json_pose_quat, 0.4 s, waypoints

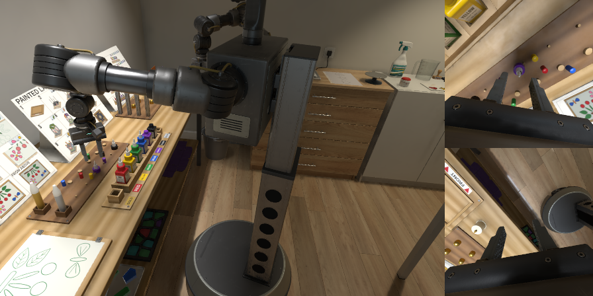R 416 -443 174, 0 0 -100, -98 18 0, 50. L 554 252 74, 0 1 -100, 58 82 0, 41. Base. Camera -164 882 668, 26 -80 -54, -94 -34 5
{"right": {"position": [0.416, -0.443, 0.174], "rotation": [0.000, 0.640, -0.768, 0.002], "gripper": 0.050}, "left": {"position": [0.554, 0.252, 0.074], "rotation": [0.001, -0.304, -0.953, -0.002], "gripper": 0.041}, "base": [0.000, 0.000, 0.000]}

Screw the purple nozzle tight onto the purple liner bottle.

{"left": {"position": [0.555, 0.252, 0.024], "rotation": [0.001, -0.305, -0.952, -0.003]}}
